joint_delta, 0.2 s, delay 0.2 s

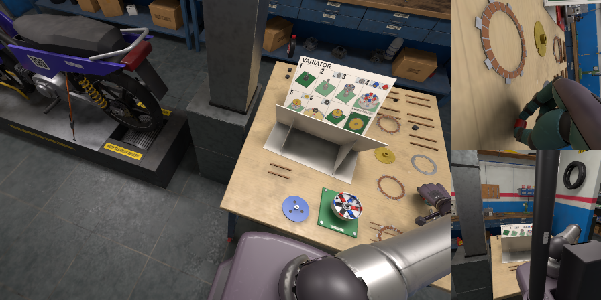R joints 52 93 2 40 -106 -34 23, 595 -503 19, 30 -48 -82, 85 53 0, 2, tips 15 34 125, 16 59 126, 6 43 70, -10 41 62, -21 40 56. Torso joints 876. Base. Camera 7 175 908, 50 18 -85, 34 -94 0

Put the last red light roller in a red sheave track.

R510406518648516504446498t501507498i501493498m500500500r500500500l500500500 B500500500
